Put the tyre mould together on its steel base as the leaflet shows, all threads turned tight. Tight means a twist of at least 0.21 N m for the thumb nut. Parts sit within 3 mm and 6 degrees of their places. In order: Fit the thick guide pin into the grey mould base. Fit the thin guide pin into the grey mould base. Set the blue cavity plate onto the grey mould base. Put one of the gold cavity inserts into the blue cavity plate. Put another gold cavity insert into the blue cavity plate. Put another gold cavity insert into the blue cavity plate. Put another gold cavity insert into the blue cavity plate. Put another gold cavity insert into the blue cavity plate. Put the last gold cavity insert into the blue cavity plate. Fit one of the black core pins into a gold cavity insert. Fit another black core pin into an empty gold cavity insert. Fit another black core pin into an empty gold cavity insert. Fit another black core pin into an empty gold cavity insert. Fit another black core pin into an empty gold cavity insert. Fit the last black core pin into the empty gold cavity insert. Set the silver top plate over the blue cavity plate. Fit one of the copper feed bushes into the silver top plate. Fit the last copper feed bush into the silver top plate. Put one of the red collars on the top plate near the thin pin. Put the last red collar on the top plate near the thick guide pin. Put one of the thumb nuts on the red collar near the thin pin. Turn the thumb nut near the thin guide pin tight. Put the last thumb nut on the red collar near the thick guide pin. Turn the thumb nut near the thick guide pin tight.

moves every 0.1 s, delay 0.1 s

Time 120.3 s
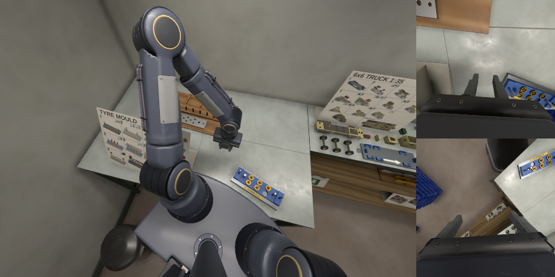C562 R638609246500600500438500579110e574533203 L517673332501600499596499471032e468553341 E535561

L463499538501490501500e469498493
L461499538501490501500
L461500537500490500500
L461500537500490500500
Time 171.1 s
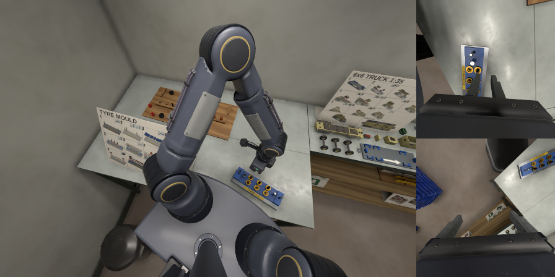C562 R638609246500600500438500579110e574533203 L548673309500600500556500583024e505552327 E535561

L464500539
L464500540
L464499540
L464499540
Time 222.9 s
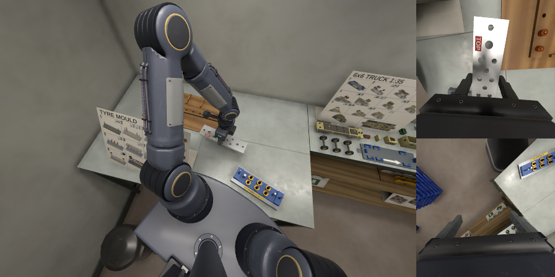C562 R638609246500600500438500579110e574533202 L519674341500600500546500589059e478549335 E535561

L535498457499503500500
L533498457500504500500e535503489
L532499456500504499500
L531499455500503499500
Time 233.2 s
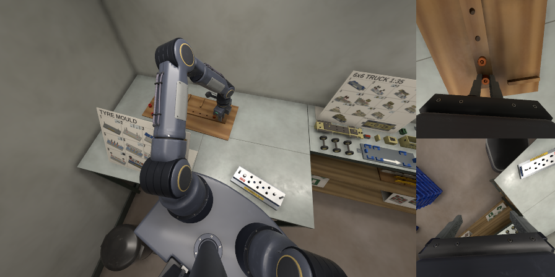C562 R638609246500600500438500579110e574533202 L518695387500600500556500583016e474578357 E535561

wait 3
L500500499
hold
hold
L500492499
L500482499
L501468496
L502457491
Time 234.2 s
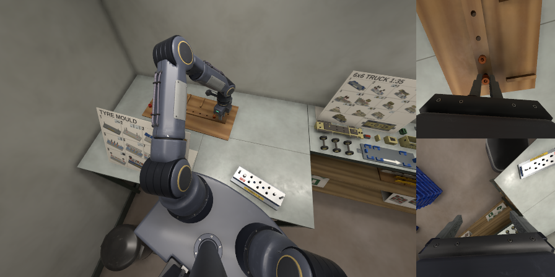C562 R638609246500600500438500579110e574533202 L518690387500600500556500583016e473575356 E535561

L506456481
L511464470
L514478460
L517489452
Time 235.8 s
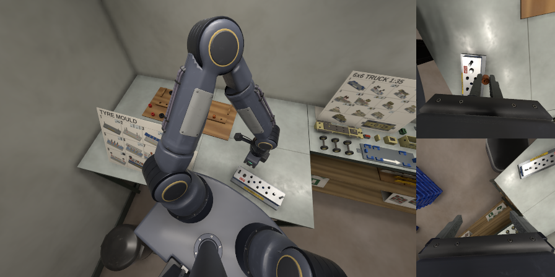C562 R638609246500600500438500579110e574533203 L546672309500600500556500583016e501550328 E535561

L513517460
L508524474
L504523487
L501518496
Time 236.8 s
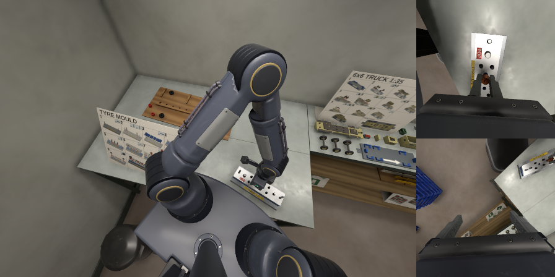C562 R638609246500600500438500579110e574533203 L551684294500600499556501583016e521556317 E535561

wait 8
L498500500
L498503500501500499500
L498504500
hold
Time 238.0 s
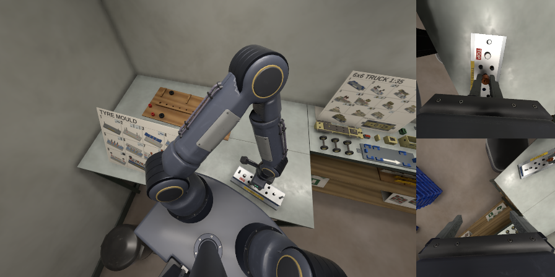C562 R638609246500600500438500579110e574533203 L551685294500600500556500583016e522556316 E535561

L499501500
L499502500
L499503500
L499503500
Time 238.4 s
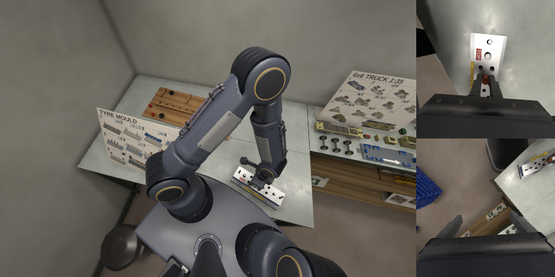C562 R638609246500600500438500579110e574533203 L551686294500600500556500583016e523557315 E535561

L499503500
L499504500
L499503500
hold
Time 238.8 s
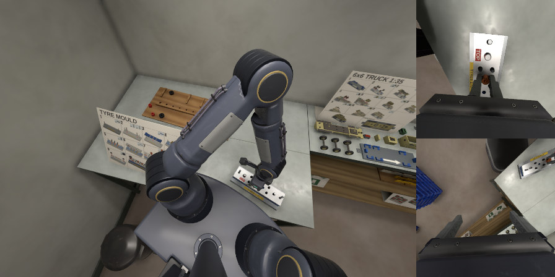C562 R638609246500600500438500579110e574533203 L551688294500600500556500583016e524558315 E535561

hold
hold
L498500500500500500515
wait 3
L499500499
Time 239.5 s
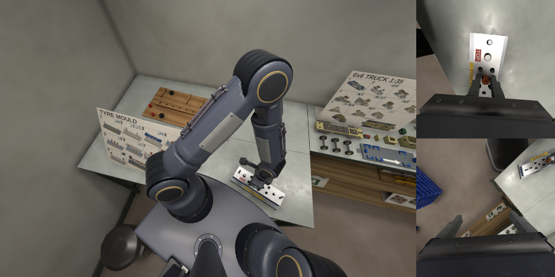C562 R638609246500600500438500579110e574533203 L551688294500600500556500583029e524558315 E535561

hold
L499498500
L499492500
L498484500
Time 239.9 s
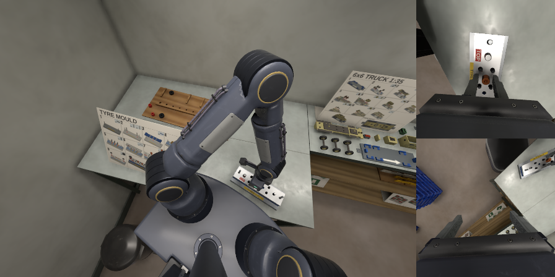C562 R638609246500600500438500579110e574533203 L551688294500600500556500583031e524558315 E535561

L496475505
L493470512
L487475525
L481482538
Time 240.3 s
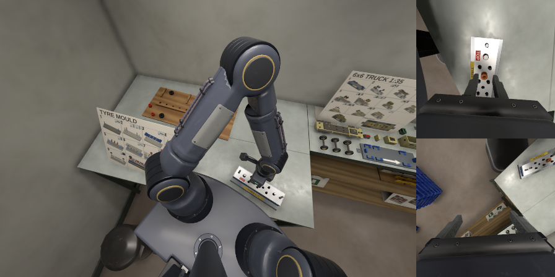C562 R638609246500600500438500579110e574533203 L550678297500600500556500583031e515552318 E535561

L478491545
L477496549
L476499550
L476500550
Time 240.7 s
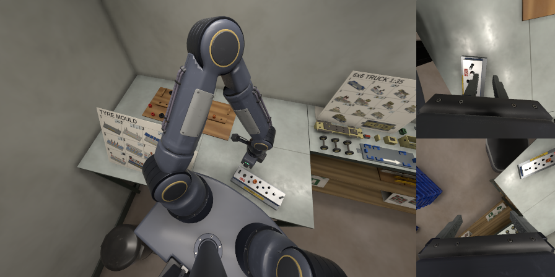C562 R638609246500600500438500579110e574533203 L542673315501600500556500583031e499550329 E535561

L475500550
L476500549
L476499550
L476499550
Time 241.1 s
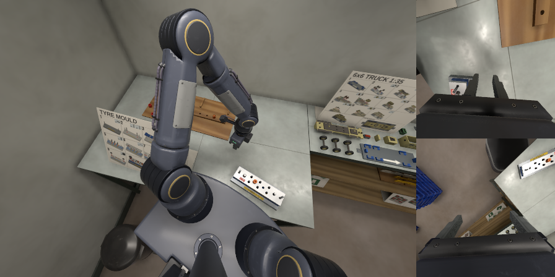C562 R638609246500600500438500579110e574533203 L532673337501600500556500583031e485551337 E535561

L477500548
L477500548
L477499549e476512512
L477499549
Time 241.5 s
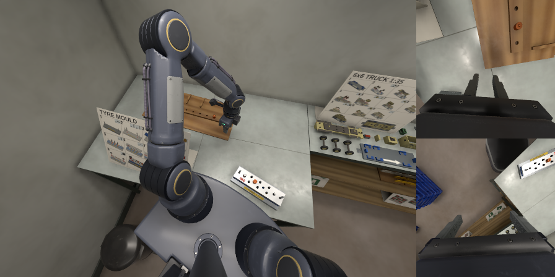C562 R638609246500600500438500579110e574533202 L522673359501600500556500583031e473555342 E535561

L477502549
L478505546
L480514541
L484523533
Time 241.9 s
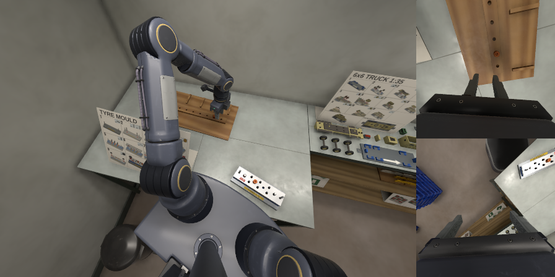C562 R638609246500600500438500579110e574533202 L512674380500600500556500583031e465561347 E535561

L490529520
L495532509
L499528502
L499523500
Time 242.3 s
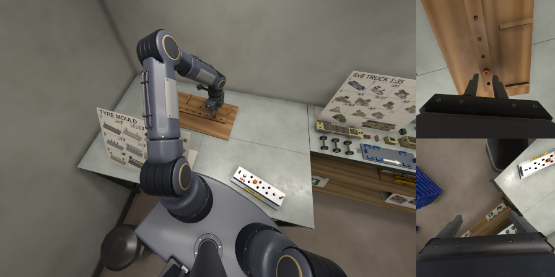C562 R638609246500600500438500579110e575533202 L507686390500600500556500583031e465572354 E535561

L499514500
L500508499
L500504499
hold
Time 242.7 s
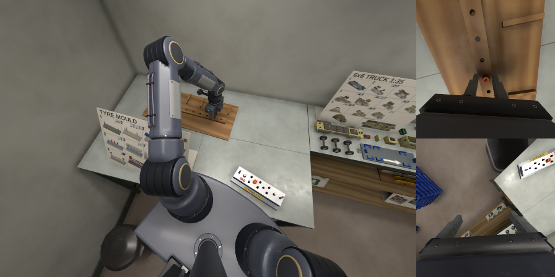C562 R638609246500600500438500579110e574533202 L507694390500600500556500583031e467576357 E535561

hold
hold
L500499499500500500468
hold
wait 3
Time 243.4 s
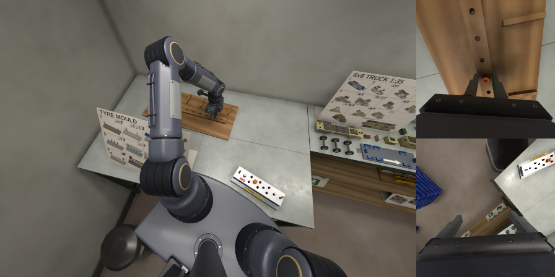C562 R638609246500600500438500579110e574533202 L507694390500600500556500583023e467577357 E535561

hold
hold
hold
L499492499
L499483499
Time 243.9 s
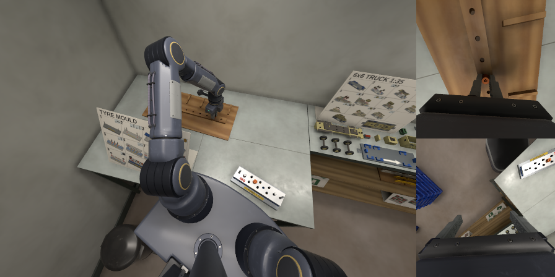C562 R638609246500600500438500579110e574533202 L507694390500600500556500583016e467577357 E535561

L501470497
L503460493
L508458484
L513462474
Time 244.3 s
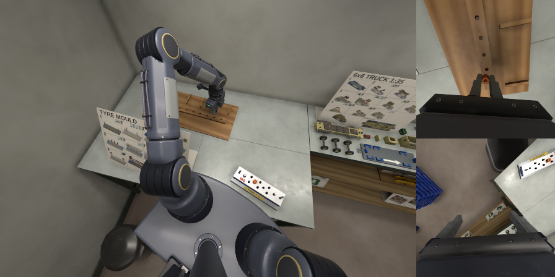C562 R638609246500600500438500579110e574533202 L508680388500600501556499583016e465569352 E535561

L517475465
L522485457
L524494453
L524499453
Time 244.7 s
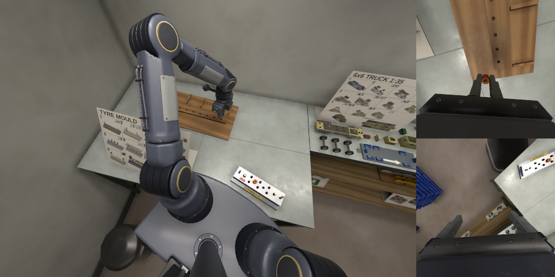C562 R638609246500600500438500579110e575533202 L517671373500600501556499583016e467558345 E535561

L524500452
L524499452e519494493
L523499453
L523500453
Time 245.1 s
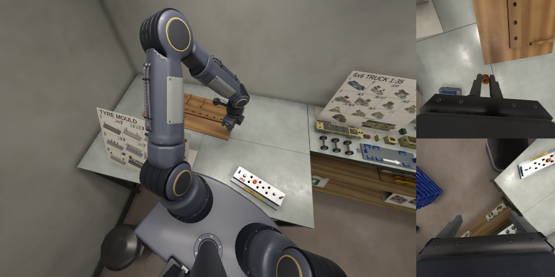C562 R638609246500600500438500579110e574533202 L527671352500600501556499583016e475553341 E535561

L524500453
L525499452
L524499453
L524499453
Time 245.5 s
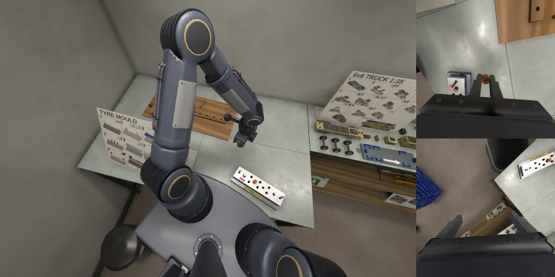C562 R638609246500600500438500579110e574533202 L538671331500600500556500583016e487551336 E535561

L523500453
L523500452
L523500453
L524500454
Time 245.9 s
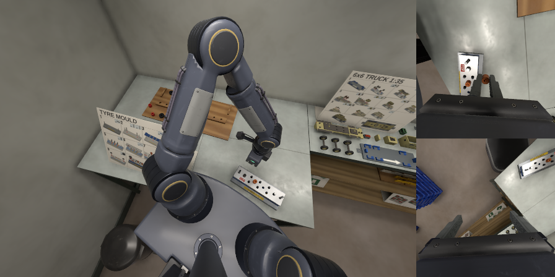C562 R638609246500600500438500579110e574533203 L548671311500600500556500583016e501550328 E535561

L523503454
L521509457
L517518466
L511524478
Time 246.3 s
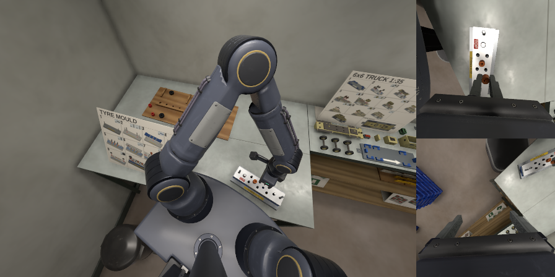C562 R638609246500600500438500579110e574533203 L558674292500600500556500583016e516552318 E535561

L505523490
L500517496
L499509499
hold
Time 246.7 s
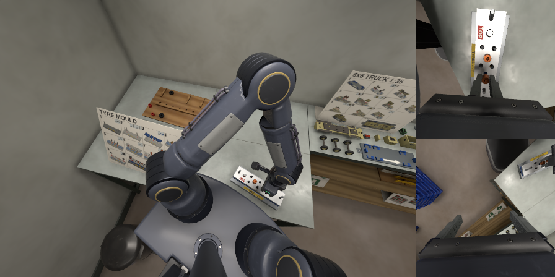C562 R637609247500600500438500579110e574533203 L560683288500600500556500583016e525558313 E535561

hold
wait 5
L498500500
L498503501
L498504501
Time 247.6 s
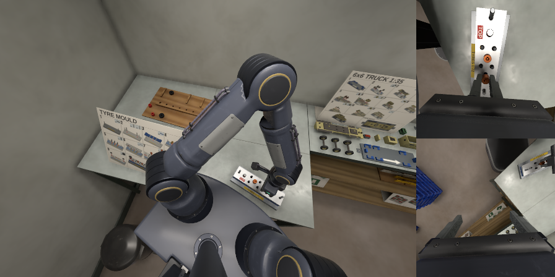C562 R638609246500600500438500579110e574533203 L560683288500600500556500583016e526559313 E535561

L498503500
L498502500
L499502500
L499502500
